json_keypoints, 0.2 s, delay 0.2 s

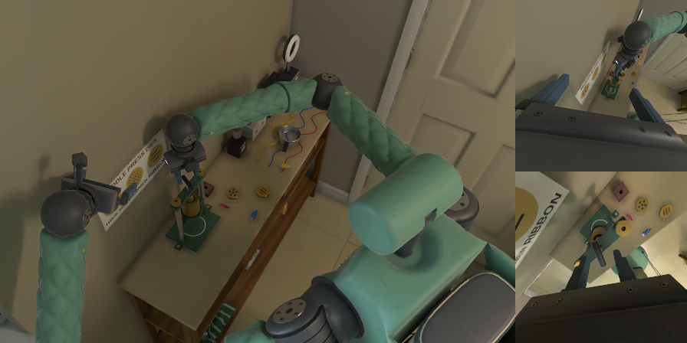R 679 143 292, 1 0 -100, -16 -99 0, 44. L 601 391 560, 55 -58 -60, -78 -62 -11, 110. Camera -99 565 1467, 45 -41 -80, -64 -77 3
{"right": {"points": [678.3, 143.0, 412.1, 684.6, 174.3, 292.1, 674.1, 111.2, 292.1]}, "left": {"points": [535.5, 460.2, 632.5, 550.9, 350.4, 552.9, 651.9, 430.9, 567.6]}}

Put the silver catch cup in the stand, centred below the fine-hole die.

{"right": {"points": [676.9, 82.5, 421.8, 694.3, 107.8, 301.5, 677.1, 46.2, 303.1]}, "left": {"points": [535.6, 459.9, 632.6, 550.9, 350.0, 553.1, 651.9, 430.5, 567.5]}}
